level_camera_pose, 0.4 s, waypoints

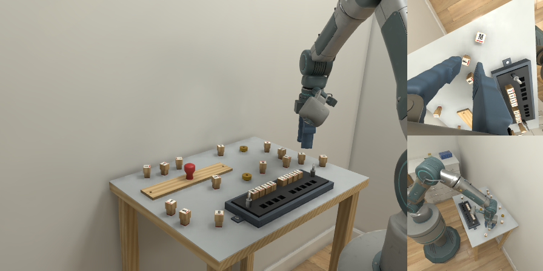R 324 418 1108, 0 100 -2, 1 -2 -100, 29. Camera 494, 1 34 94, 100 -2 0
R581605527500600498501498400029

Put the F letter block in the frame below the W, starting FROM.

R582617530500600500496500400029
